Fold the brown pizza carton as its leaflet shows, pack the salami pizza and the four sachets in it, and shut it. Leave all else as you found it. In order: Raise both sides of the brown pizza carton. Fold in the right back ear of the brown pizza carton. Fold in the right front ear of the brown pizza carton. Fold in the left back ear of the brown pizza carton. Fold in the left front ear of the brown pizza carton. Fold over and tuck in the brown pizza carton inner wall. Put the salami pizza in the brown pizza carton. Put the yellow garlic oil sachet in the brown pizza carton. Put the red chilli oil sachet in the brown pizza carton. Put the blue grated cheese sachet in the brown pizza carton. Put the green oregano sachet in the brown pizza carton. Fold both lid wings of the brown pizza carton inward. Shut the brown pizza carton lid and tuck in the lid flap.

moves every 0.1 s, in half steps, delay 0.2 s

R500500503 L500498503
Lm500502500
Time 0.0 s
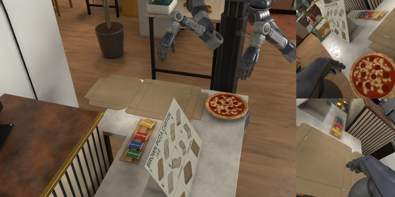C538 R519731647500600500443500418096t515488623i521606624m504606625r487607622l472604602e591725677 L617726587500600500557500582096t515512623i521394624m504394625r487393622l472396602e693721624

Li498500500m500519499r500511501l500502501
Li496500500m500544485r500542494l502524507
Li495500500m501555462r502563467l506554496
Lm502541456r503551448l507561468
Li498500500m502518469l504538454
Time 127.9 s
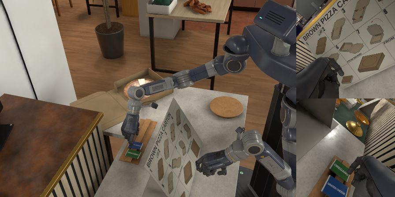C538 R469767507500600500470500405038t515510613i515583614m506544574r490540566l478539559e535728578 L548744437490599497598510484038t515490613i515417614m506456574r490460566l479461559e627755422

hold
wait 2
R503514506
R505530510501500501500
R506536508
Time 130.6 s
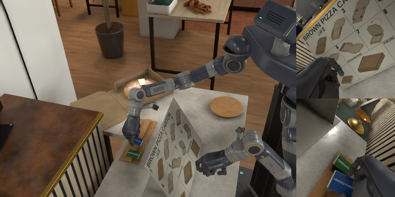C538 R470769509500600501470500405025t517519607i517574607m506544567r490540560l479541554e537729579 L549744437490599497598510484038t515490613i515417614m506456574r490460566l479461559e627755422

hold
R501492501t500507499i501493498m500501498r499501498l500500498
R500460511500504500500
R498432531500510500500
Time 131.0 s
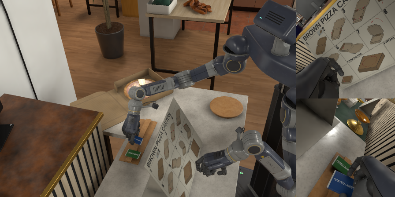C538 R470769509500600500470500405025t517519607i517574608m506544564r490541558l478542552e537729579 L548744437490599497598510484038t515490613i515417614m506456574r490460566l479461559e627755422

R497446574500520500500m500500499r500501499
R492478613500528500500e537506557
R491496632500534500500e549510559
R490498636500536500500e548508554
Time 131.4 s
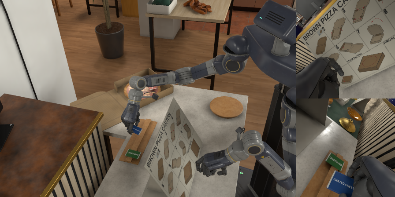C538 R468759524500600500457500410025t516519607i517574608m506545563r490542556l478541551e540728588 L549744437490599497598510484038t515490613i515417614m506456574r490460566l479461559e627755422

R490496636500536500500e545506545 L500500500499500499500
R490496633500536500500e541504538
R490496633500534500500e536500534
R490498633500534500500e531496532
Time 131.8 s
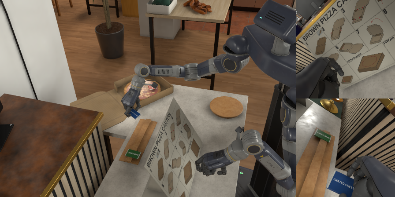C538 R466758554499600500434500425025t516519607i517574608m506545563r490543556l478541551e551730598 L548744437490599496598509484038t515490613i515417614m506456574r490460566l479461559e627754422

R490496636501536499500e525490529
R491496635501536499500e521488525
R490496633501536501500e516486524
R490496633501536501500e511482521
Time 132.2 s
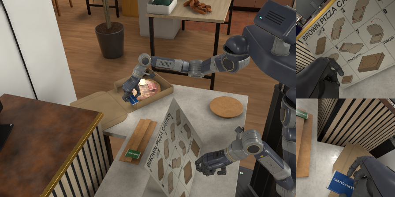C538 R463758584500600500416500445025t516519607i517574608m506545563r490543556l478541551e557728605 L548744437491599496598509484038t515490613i515417614m506456574r490460566l479461559e627754421

R490496633500536500500e503476520
R490502625501534501500e496474516
R493520601501526501500
R498538569503518500500
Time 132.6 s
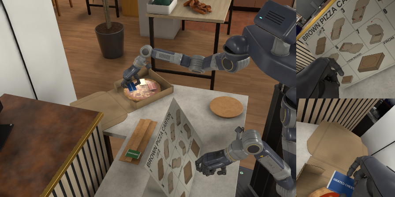C538 R460758613500600499405500469025t516519607i517574608m506545563r490543556l478541551e558723609 L548744437491599496598509484038t515490613i515417614m506456574r490460566l479461559e627754421

R500558535503510500500
R499570510
R501564499
R503546497
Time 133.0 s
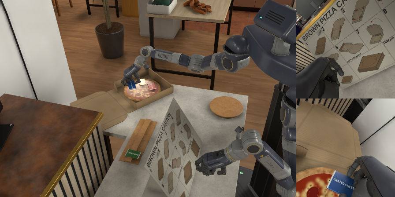C538 R460770623500600500402500478025t516519607i517574608m506545563r490543556l478541551e557725607 L548744437491599496598509484038t515490613i515417614m506456574r490460566l479461559e627754422

R501524499
R501506499 L504500498
hold
hold
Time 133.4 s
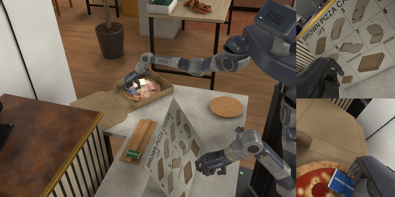C538 R459777623500600500403500478025t516519607i517574608m506545563r490543556l478541551e557727605 L548745437491599496598509484038t515490613i515417614m506456574r490460566l479461559e627754422

hold
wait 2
R503496497
hold
hold
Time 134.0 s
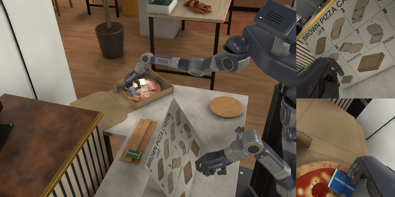C538 R459777623500600501403500478025t516519607i517574608m506545563r490543556l478541551e557727605 L548745437491599496598509484038t515490613i515417614m506456574r490460566l479461559e627754422

hold
R501494499t500503499i500496498
R501492499t499500500i500499500
R503488500t499499500i500502500
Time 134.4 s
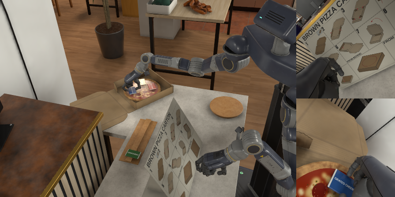C538 R459777622500600500403500478025t516519607i517574608m506545563r490543556l478541551e557727605 L548745437491599496598509484038t515490613i515417614m506456574r490460566l479461559e627754422

R503482500t499497500i500503500
R503456500t500495502i500506501m500500501
R504428496t500494506i499508507m500499505r500499504l501498503e502478518 L501498499
R504422481500496500500t500495505m500500506l500498505e503476520
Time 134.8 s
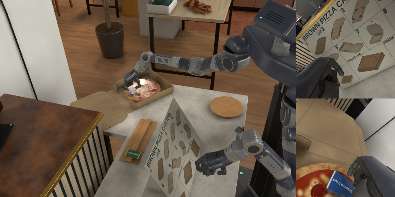C538 R460772622500600501403500478029t515516608i517577608m506545563r490543556l478541551e557726606 L548745437491599496598509484038t515490613i515417614m506456574r490460566l479461559e627754422

R505436463500492500500i499503504m500500506r500497504l500499504
R505456433500486500500m500500506r500499505l500500502
R506476404500480500500m500499505r500499505l501500502
R509490382499474499500t500500501r500501503
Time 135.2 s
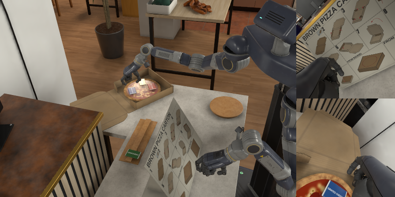C538 R460758614499600501404500472037t515511613i516583614m506544570r490540562l478540556e558723609 L548744437491599496598509484038t515490613i515417614m506456574r490460566l479461559e627754421

R509496374499472499500m500500502r500500502l500500502e494516483
R509498371500472500500l500500502e490514482 L503500500
R510498370500472500500r500500501e484514476
R510500370497470500500e478510474
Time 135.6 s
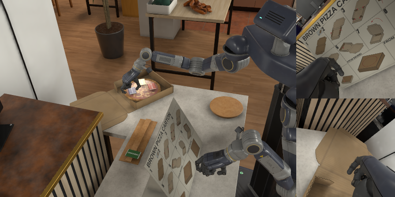C538 R461757588500600501412500453037t516511614i515583614m506544574r490540565l478539558e557727605 L548744437491599496598509484038t515490613i515417614m506456574r490460566l479461559e627754421

R509500371497470500500l501500501e472506474
R509500371500472500500e468504470
R510498370500472500500l500500501e464500466
R510498370500472500500e459496462
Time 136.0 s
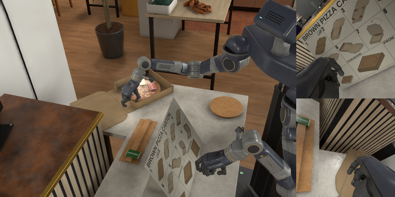C538 R463758559500600501424500435037t516511614i515583614m506544574r490540566l479539559e552729599 L548745437491599496598509484038t515490613i515417614m506456574r490460566l479461559e627754422

R509498371500472500500e455494458
R509498371499472501500e453492453
R509498371497472500500e453488448
R510498372500472500500e451484441
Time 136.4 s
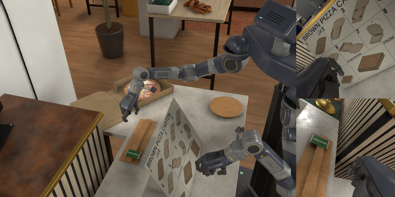C538 R465758531500600501440500420037t516511614i515583614m506544574r490540566l478539560e542728590 L548745437491599496598509484038t515490613i515417614m506456574r490460566l479461559e627754422

R510500372500472500500e453482434
R509504377499472501500e457482429
R508510389499476501500e464484430
R506536429499484501500
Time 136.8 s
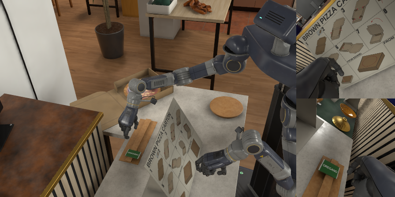C538 R466758503500600501458501409037t516511614i515583614m506544574r490540566l478539560e532724576 L548744437491599496598509484038t515490613i515417614m506456574r490460566l479461559e627754422

R503556467499492501500
R503542491
hold
hold
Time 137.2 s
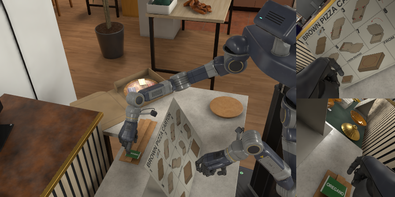C538 R467767492500600500465500406037t516511614i515583614m506544574r490540566l478539560e531726569 L548745437491599496598509484038t515490613i515417614m506456574r490460566l479461559e627754422

hold
hold
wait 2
R502500504
hold
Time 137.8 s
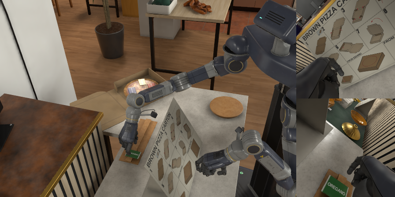C538 R467767493499600500465500406037t516511614i515583614m506544574r490540566l478539560e531726569 L548745437491599496598509484038t515490613i515417614m506456574r490460566l479461559e627754422

R501498501
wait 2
R501514501
R501530501
R501536501501500499500
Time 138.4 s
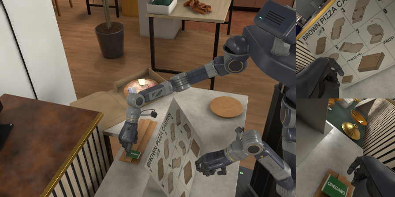C538 R467767493499600500465500406037t516511614i515583614m506544574r490540566l478539560e531726569 L548744437491599496598509484038t515490613i515417614m506456574r490460566l479461559e627754422

R501532501
R501528501
R501524501
hold
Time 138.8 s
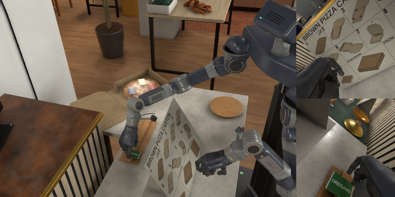C538 R467775493500600501465501406037t516511614i515583614m506544574r490540566l478539560e533729567 L548745437491599496598509484038t515490613i515417614m506456574r490460566l479461559e627754422

R501506501
hold
Rt499500500i499500500
Rt500503496i500496494
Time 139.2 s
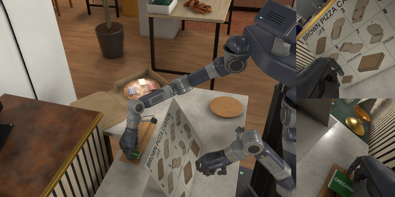C538 R467777493500600501465501406037t515511613i515583614m506544574r490540566l478539560e533729567 L549744437490599496598509484038t515490613i515417614m506456574r490460566l479461559e627754422

R501510501t501512493i501488493
R503514500i502489495
R503508500t500501500i500501500
Rt500502499i500498499m500500498r500500498l501500498
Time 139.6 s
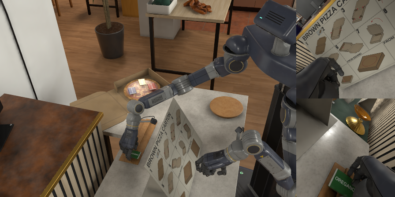C538 R467778493500600501465501406025t516519607i516574608m506544574r490540566l478539560e533730567 L548745437491599496598509484038t515490613i515417614m506456574r490460566l479461559e627754422

Rm500500497r500500497
Rt501504498i501495498m500500497l501500497
R503494500t501504499m500500497r500500497
R503482500m500500497r500500497l500500498
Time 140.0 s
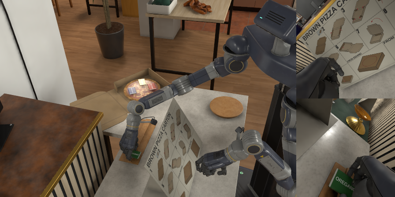C538 R467779493500600501465501406025t516519607i516574607m506544572r490540563l479539558e533730567 L548745437490599496598509484038t515490613i515417614m506456574r490460566l479461559e627754422

R501456501m500500497l500500498e489482509
R501440501t500505499i500495499m500500497r500501498l500500498e486476512
R501456501e492482506
Rt500507498i501494498m500500497r500501497l500501498
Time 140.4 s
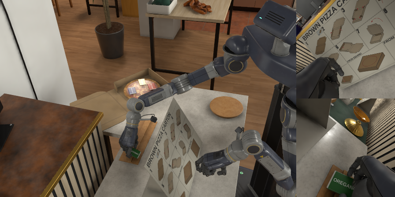C538 R467771493500600501465501406025t516519607i517574607m506544568r490540561l479540555e531727568 L548745437491599496598509484038t515490613i515417614m506456574r490460566l479461559e627754421

hold
Rm500500497r500501497l500501498
hold
hold
R503462511500504500500i501493498m500501499r499501499l500501499
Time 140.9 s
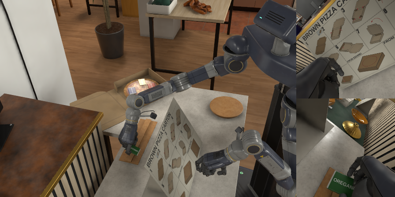C538 R467769493500600501465501406025t516519607i517574607m506544564r490542557l478541552e531726569 L548745437491599496598509484038t515490613i515417614m506456574r490460566l479461559e627754422

R504430528500508500500
R506444566500516500500
R512478604500524500500e536514572
R512494624499528499500e552524579
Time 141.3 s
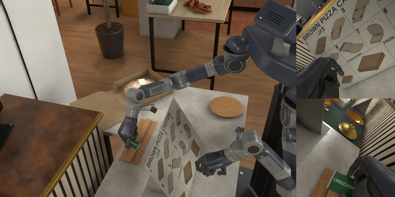C538 R467759500500600501459501409025t516519607i517574607m506545563r490543556l478542551e532725575 L548745437490599496598509484038t515490613i515417614m506456574r490460566l479461559e627754422

R511496628499530499500e556524569
R512498627500532500500e558522560
R514498626501530499500e560520553
R512498627501530499500e557516545
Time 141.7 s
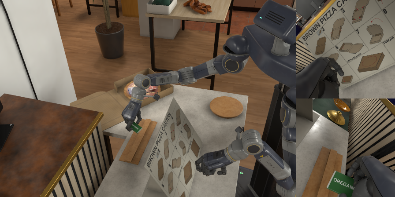C538 R469758528500600500439500421025t516519607i517574607m506545563r490543556l478542551e545730591 L548744437491599496598509484038t515490613i515417614m506456574r490460566l479461559e627754422

R511496626500530500500e555512541
R512498627501530499500e553510537
R512498627501530499500e549508530
R511496626500530500500e546504527
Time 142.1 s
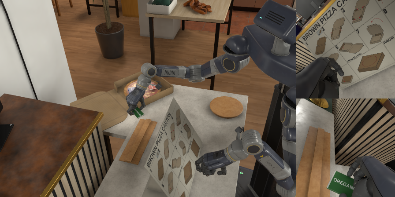C538 R472758556500600500423500436025t516519607i517574607m506545563r490543556l478542551e558734600 L548744437491599496598509484038t515490613i515417614m506456574r490460566l479461559e627754422

R511496626501532501500e543500524
R512498627503532500500
R512498624501530499500
R512500621500528500500
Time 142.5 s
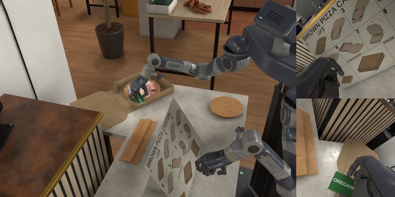C538 R474758583500600500410500457025t516519607i517574607m506545563r490543556l478542551e568734605 L548744437490599496598509484038t515490613i515417614m506456574r490460566l479461559e627754422

R512506613500528500500e522492518
R510522586503522500500
R506542555503514500500 L504498498
R504560525
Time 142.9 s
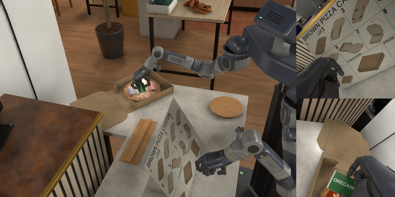C538 R476760607500600500403500475025t516519607i517574607m506545563r490543556l478542551e573734608 L548744437491599496598509484038t515490613i515417614m506456574r490460566l479461559e627754421

R502568507
R501558499 L501500499
R501542499
R503522500
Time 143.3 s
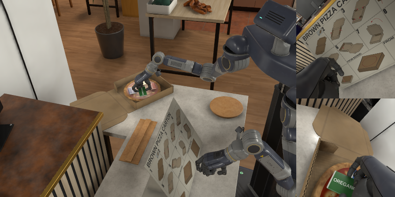C538 R476774611501600500403501478025t516519607i517574607m506545563r490543556l478542551e575738605 L548744437491599496598509484038t515490613i515417614m506456574r490460566l479461559e627754421

hold
hold
hold
hold
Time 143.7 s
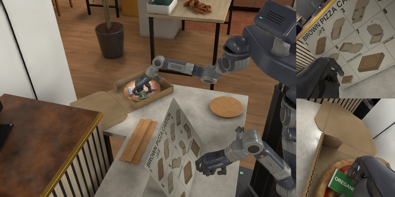C538 R476777611500600500403500478025t516519607i517574607m506545563r490543556l478542551e575739604 L548744437491599496598509484038t515490613i515417614m506456574r490460566l479461559e627754421

R503498497
hold
R503498497
hold
R501498499
hold
Rt500505499i501495498
R501494499t500502500i500498500
